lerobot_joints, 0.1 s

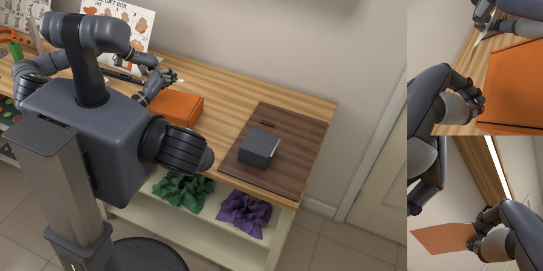R joints 39 -5 -80 91 -74 -102 61, 517 59 999, 84 -45 -30, 36 5 93, 0, tips 15 43 123, 24 54 125, 6 53 124, -10 43 56, -22 42 51. L joints 52 55 -53 105 84 -53 -17, 549 172 936, 12 -17 -98, -56 80 -20, 0, tips 16 -43 124, 23 -53 125, 6 -51 126, -10 -41 61, -21 -40 55. Torso joints 673. Base. Camera -452 -531 1815, 65 31 -70, 45 -89 2
{"right_j1.pos": 38.6, "right_j2.pos": -5.0, "right_j3.pos": -80.1, "right_j4.pos": 91.3, "right_j5.pos": -74.1, "right_j6.pos": -102.0, "right_j7.pos": 61.5, "right_grip.pos": 0, "right_thumb_x.pos": 15.1, "right_thumb_y.pos": 43.3, "right_thumb_z.pos": 123.4, "right_index_x.pos": 23.9, "right_index_y.pos": 54.3, "right_index_z.pos": 124.9, "right_middle_x.pos": 5.8, "right_middle_y.pos": 52.9, "right_middle_z.pos": 124.4, "right_ring_x.pos": -10.3, "right_ring_y.pos": 42.9, "right_ring_z.pos": 56.0, "right_little_x.pos": -22.1, "right_little_y.pos": 41.7, "right_little_z.pos": 50.6, "left_j1.pos": 52.4, "left_j2.pos": 54.9, "left_j3.pos": -52.6, "left_j4.pos": 105.0, "left_j5.pos": 83.8, "left_j6.pos": -52.6, "left_j7.pos": -16.6, "left_grip.pos": 0, "left_thumb_x.pos": 15.5, "left_thumb_y.pos": -43.3, "left_thumb_z.pos": 124.4, "left_index_x.pos": 23.2, "left_index_y.pos": -53.5, "left_index_z.pos": 125.2, "left_middle_x.pos": 6.4, "left_middle_y.pos": -51.1, "left_middle_z.pos": 125.6, "left_ring_x.pos": -9.9, "left_ring_y.pos": -41.0, "left_ring_z.pos": 61.3, "left_little_x.pos": -21.3, "left_little_y.pos": -39.8, "left_little_z.pos": 55.4, "t1.pos": 673.0, "forward.pos": 0.0, "left.pos": 0.0, "turn_left.pos": 0.0}

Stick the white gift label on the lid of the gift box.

{"right_j1.pos": 38.0, "right_j2.pos": -7.5, "right_j3.pos": -82.0, "right_j4.pos": 87.8, "right_j5.pos": -76.9, "right_j6.pos": -106.3, "right_j7.pos": 61.8, "right_grip.pos": 0, "right_thumb_x.pos": 16.1, "right_thumb_y.pos": 61.0, "right_thumb_z.pos": 115.6, "right_index_x.pos": 22.3, "right_index_y.pos": 46.4, "right_index_z.pos": 121.9, "right_middle_x.pos": 5.2, "right_middle_y.pos": 44.4, "right_middle_z.pos": 120.0, "right_ring_x.pos": -10.6, "right_ring_y.pos": 42.3, "right_ring_z.pos": 55.9, "right_little_x.pos": -21.6, "right_little_y.pos": 41.5, "right_little_z.pos": 50.7, "left_j1.pos": 52.5, "left_j2.pos": 54.8, "left_j3.pos": -52.7, "left_j4.pos": 105.0, "left_j5.pos": 83.7, "left_j6.pos": -52.7, "left_j7.pos": -16.5, "left_grip.pos": 1, "left_thumb_x.pos": 15.5, "left_thumb_y.pos": -47.7, "left_thumb_z.pos": 122.9, "left_index_x.pos": 23.0, "left_index_y.pos": -51.4, "left_index_z.pos": 124.3, "left_middle_x.pos": 6.0, "left_middle_y.pos": -47.6, "left_middle_z.pos": 123.8, "left_ring_x.pos": -10.0, "left_ring_y.pos": -41.5, "left_ring_z.pos": 60.7, "left_little_x.pos": -20.7, "left_little_y.pos": -39.8, "left_little_z.pos": 55.9, "t1.pos": 672.5, "forward.pos": 0.1, "left.pos": 0.0, "turn_left.pos": 0.0}
